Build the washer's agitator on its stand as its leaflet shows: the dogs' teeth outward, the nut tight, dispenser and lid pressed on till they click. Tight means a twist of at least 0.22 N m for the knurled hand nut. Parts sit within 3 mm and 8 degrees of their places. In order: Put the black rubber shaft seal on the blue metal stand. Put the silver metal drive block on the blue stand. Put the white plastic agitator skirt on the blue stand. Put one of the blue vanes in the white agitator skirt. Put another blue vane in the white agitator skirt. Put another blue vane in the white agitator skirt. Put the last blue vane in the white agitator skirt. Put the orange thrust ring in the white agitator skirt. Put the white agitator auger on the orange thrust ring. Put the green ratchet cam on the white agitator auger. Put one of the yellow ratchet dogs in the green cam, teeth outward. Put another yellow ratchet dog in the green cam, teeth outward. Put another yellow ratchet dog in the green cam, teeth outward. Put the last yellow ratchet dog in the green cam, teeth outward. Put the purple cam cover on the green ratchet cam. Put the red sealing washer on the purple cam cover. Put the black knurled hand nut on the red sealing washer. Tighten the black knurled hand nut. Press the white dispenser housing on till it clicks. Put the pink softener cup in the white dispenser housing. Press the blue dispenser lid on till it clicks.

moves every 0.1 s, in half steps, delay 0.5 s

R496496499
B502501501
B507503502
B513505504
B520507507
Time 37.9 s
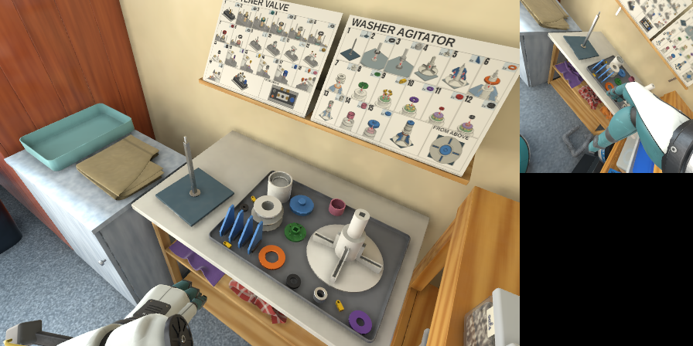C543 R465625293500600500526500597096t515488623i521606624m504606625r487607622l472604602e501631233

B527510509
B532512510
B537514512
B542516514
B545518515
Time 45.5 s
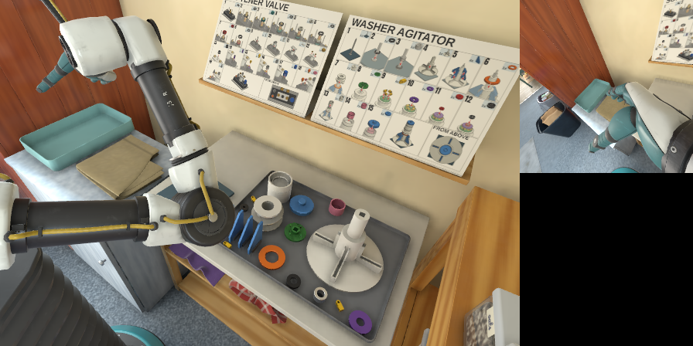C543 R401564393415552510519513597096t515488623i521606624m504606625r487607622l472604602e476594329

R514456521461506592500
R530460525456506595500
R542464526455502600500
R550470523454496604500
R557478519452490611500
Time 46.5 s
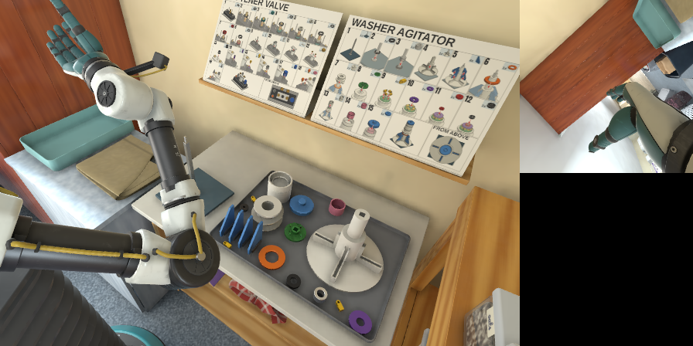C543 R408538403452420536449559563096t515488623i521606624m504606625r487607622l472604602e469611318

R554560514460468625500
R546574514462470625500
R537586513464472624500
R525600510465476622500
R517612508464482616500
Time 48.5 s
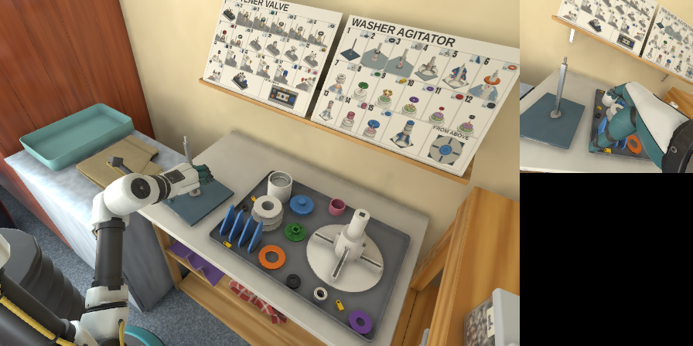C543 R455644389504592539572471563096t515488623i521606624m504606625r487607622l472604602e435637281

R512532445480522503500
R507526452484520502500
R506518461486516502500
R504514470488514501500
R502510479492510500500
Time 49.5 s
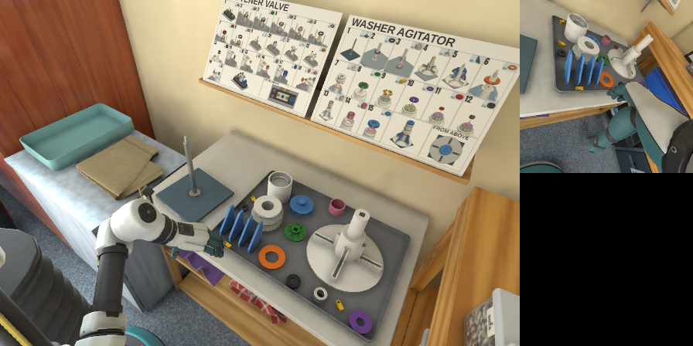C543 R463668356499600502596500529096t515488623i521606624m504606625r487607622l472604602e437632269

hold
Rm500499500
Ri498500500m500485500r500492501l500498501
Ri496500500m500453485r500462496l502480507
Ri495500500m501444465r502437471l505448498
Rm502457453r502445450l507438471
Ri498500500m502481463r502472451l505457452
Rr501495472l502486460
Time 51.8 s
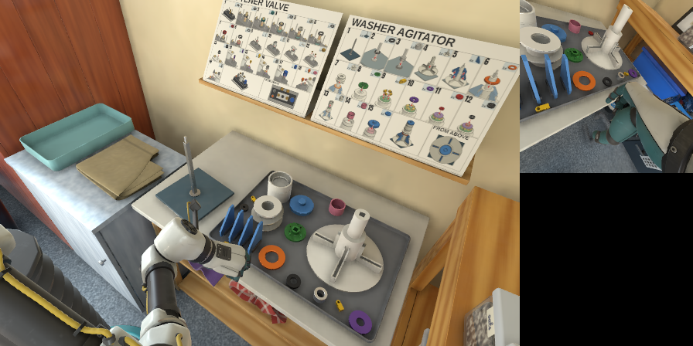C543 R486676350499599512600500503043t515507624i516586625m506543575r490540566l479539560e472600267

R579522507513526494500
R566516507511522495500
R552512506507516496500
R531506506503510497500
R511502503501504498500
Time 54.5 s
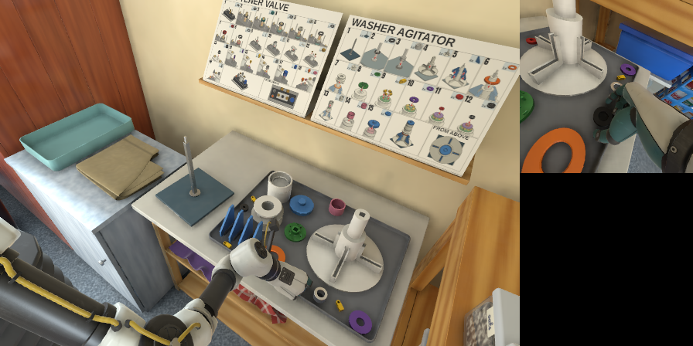C543 R531697351515594532591500458040t515509624i516585625m506543575r490540566l478539560e462620282

hold
R498502501
hold
Rt499501500
Ri500499500
hold
R498500501
R498498501t499505500i500495500
hold
Ri500495500
Rt500504500i500495500
Rt500504500i500495500
Ri500495500
Rt500504500i500495500
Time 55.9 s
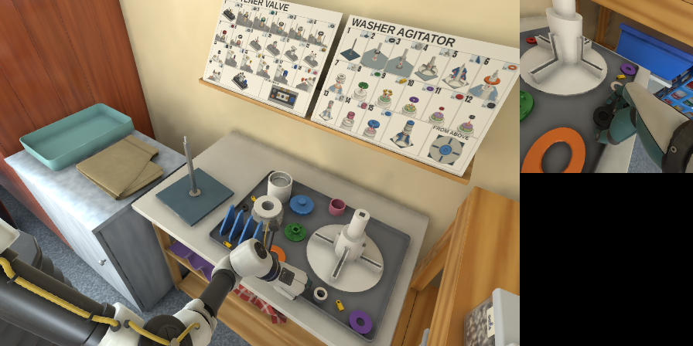C543 R531697351514594532591500458040t515509624i515584625m506543575r490540566l478539560e462620282

Rt499504500i500495500
Rt499504500i500495500
Rt499505500i500495500
Ri500495500
Rt500505500i500494500
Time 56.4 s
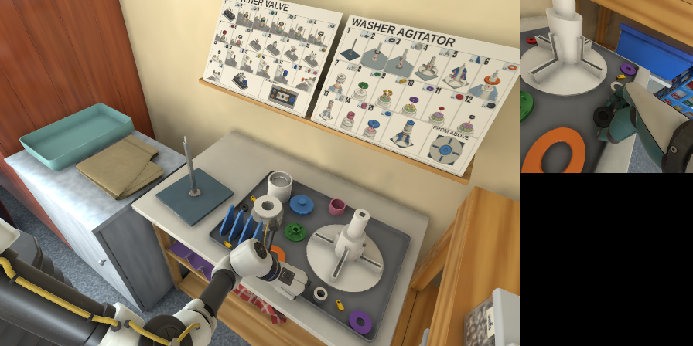C543 R531696351515594532591500458032t515514624i515577625m506543575r490540566l478539560e462620282

Rt500503499i500496499m500500499
Rt500505499i501494499m500500497r500500497l501500498
Rt500508499i501493499
R498496501m500500497r500500497l501500497
R498490501t500507499m500500497r500500497
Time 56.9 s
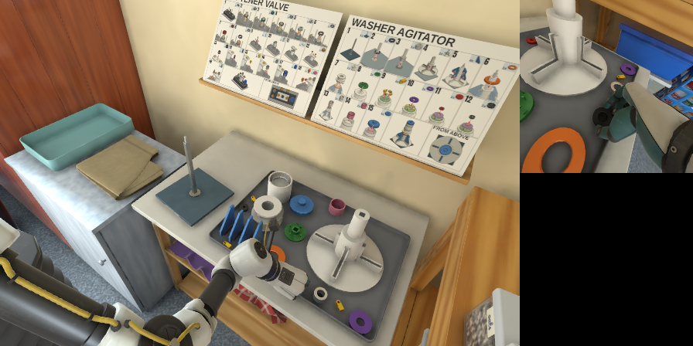C543 R531696351515594532591500458025t515517625i515571626m506543575r490540566l478539560e462620282

R498484501m500500497l500500498
R499480502r500501498l500501498
R499474502
R498470501
R498464501
R499460502
R498472501
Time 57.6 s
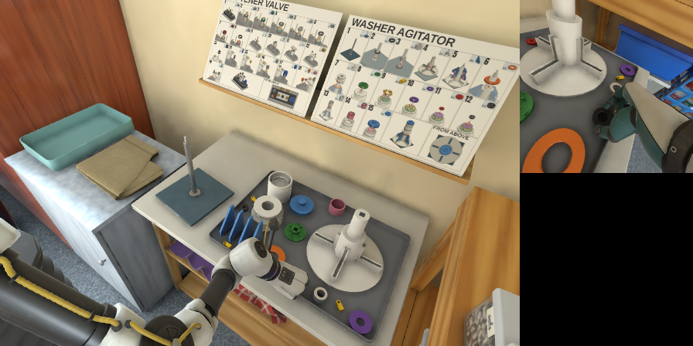C543 R531695351515594532591500458024t515518624i515570626m506543570r490540562l479539556e463619282

R498488501500500500500
hold
hold
R480480510
R462464521500498500500
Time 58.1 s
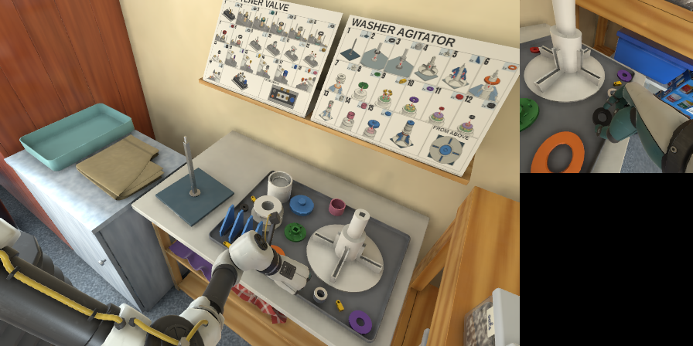C543 R531688351515594532591500458024t515518624i515570626m506543569r490541561l479540555e469611279

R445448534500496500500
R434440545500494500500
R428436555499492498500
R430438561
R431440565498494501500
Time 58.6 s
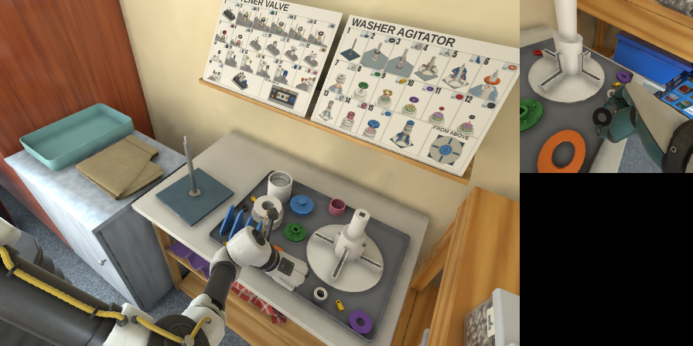C543 R528684353515593532591500458024t515518624i515570626m506543569r490541561l479540555e470609278

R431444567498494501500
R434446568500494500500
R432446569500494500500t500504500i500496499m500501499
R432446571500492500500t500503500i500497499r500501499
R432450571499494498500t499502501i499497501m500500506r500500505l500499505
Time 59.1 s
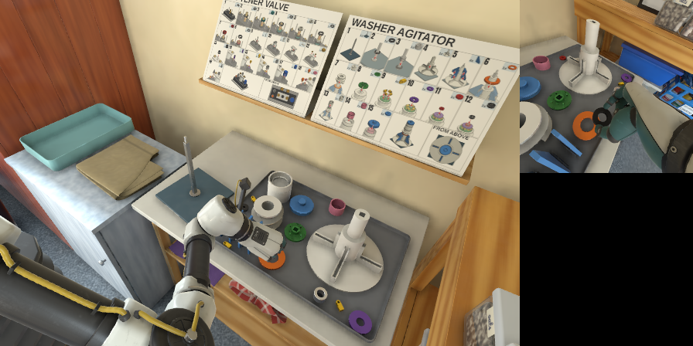C543 R511669366514593533593499463024t515518624i515570626m506543569r490541561l479540555e471608280

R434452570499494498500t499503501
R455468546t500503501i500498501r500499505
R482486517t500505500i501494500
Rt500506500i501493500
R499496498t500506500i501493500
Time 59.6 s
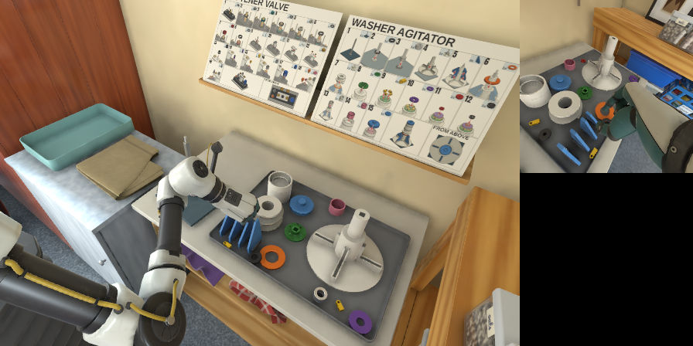C543 R493654384512594533595499469013t516526624i516562624m506544568r490541560l479540555e456628296

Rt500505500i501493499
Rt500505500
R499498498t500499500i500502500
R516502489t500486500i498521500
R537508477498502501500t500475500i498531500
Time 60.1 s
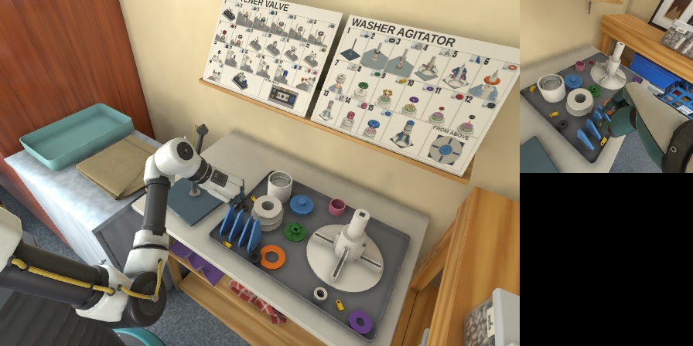C543 R486649392512594533595499470004t515532625i516556626m506543574r490540566l478539560e443635310

R560520461
R573530451499502502500
R576540444499502502500
R571544443498502501500
R567550444496504501500
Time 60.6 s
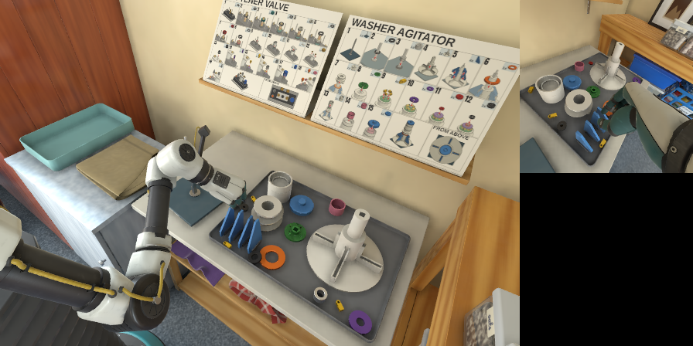C543 R488650390512594533595498470009t515529625i516562626m506543574r490540566l478539560e445634308

R564554447
R559554450498502501500
R554552454498502501500
R544542463
R530532473498502501500
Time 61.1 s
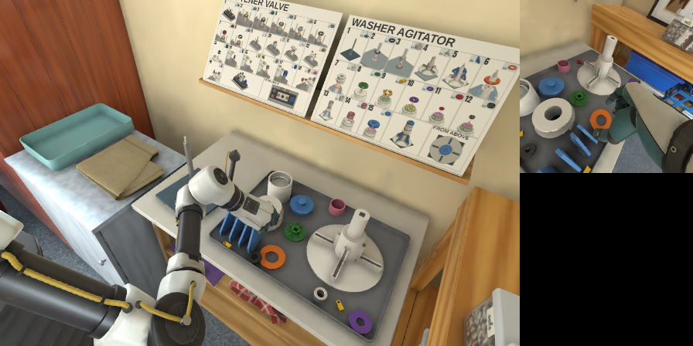C543 R508661376511594531595499468037t515511625i515582625m506543574r490540566l478539560e465618291

R515516486
hold
hold
R496496501500500500500
hold
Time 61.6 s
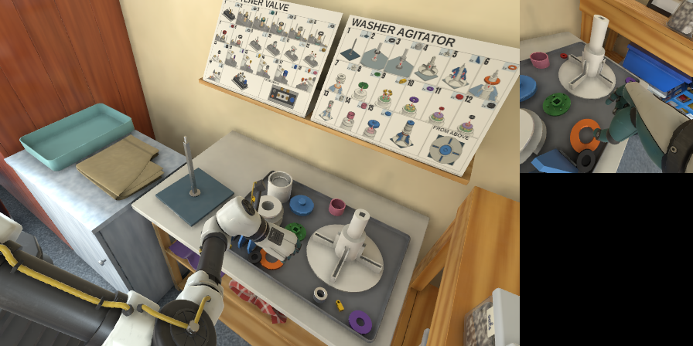C543 R522675365510595529594500466037t515511625i515582625m506543574r490540566l478539560e471609283

R496498501t500504500i500496500
R477502506502498493500t500505500m500500499r500500499l501500499
R450508514506498486500t500504500m499500500r499500500l501500500
R422520520509496479500t500504500i500497500m500500499r500500499l500500499
R408532526512494476500t500501500i500499500m500500501r500500501l500500501
R417532523511496478500l500500501
R440526517508496483500t500499500i500501500l501500500
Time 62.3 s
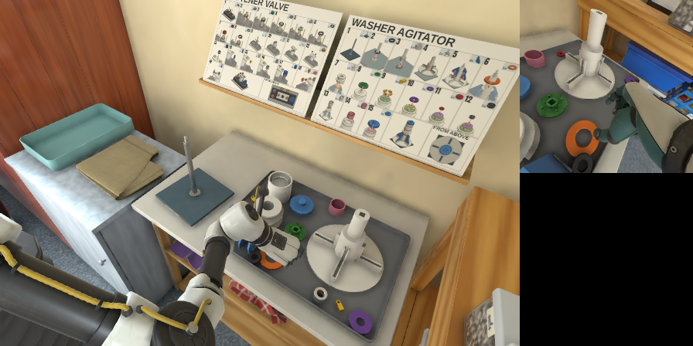C543 R523677363510595529594500466036t515511625i515582625m506543574r490540566l478539560e471610283

R468516511
hold
R499498502502500499500
R500498500
hold
